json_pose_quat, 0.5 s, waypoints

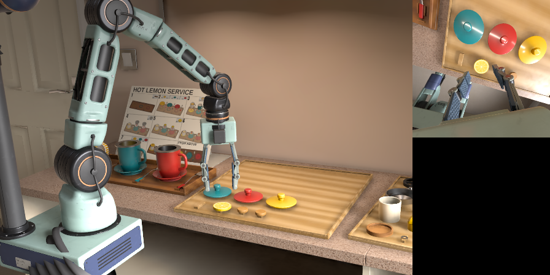R 385 -168 892, 0 0 -100, 55 -83 0, 64. Base. Camera -829 -866 1411, 82 50 -27, 50 -86 -6
{"arm": {"position": [0.385, -0.168, 0.892], "rotation": [0.001, -0.958, -0.287, 0.002], "gripper": 0.064}, "base": [0.000, 0.000, 0.000]}

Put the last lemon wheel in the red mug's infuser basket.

{"arm": {"position": [0.382, -0.169, 0.838], "rotation": [0.001, -0.958, -0.288, 0.003]}}
